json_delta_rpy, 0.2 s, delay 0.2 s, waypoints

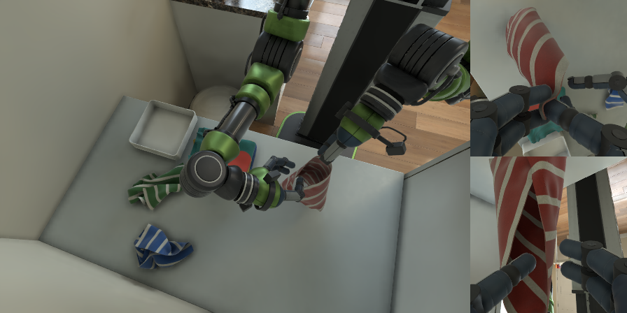R 503 -87 270, -67 41 -62, -47 -88 -7, 22, tips 0 -20 145, 12 19 146, -12 18 147. L 458 -41 330, 23 -18 -96, 93 -26 27, 0, tips 0 2 140, 12 -6 144, -12 -4 144. Base. Camera 709 -109 831, -32 -20 -93, -43 90 -5

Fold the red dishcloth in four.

{"right": {"position": {"x": -25.1, "y": 14.5, "z": -23.0}, "rotation": {"roll": -0.1, "pitch": -0.1, "yaw": 0.0}, "grip": 0.18, "thumb": {"thumb_x": 0.0, "thumb_y": 0.2, "thumb_z": 0.9}, "index": {"index_x": 0.0, "index_y": 0.2, "index_z": 0.2}, "middle": {"middle_x": 0.0, "middle_y": 0.6, "middle_z": 0.2}}, "left": {"position": {"x": -0.2, "y": 0.1, "z": 0.1}, "thumb": {"thumb_x": 0.0, "thumb_y": -17.7, "thumb_z": -10.9}, "index": {"index_x": 0.0, "index_y": 15.8, "index_z": -8.6}, "middle": {"middle_x": 0.0, "middle_y": 16.5, "middle_z": -8.5}}, "base": {"forward": 0.2, "left": 0.0, "turn_left": 0.0}}
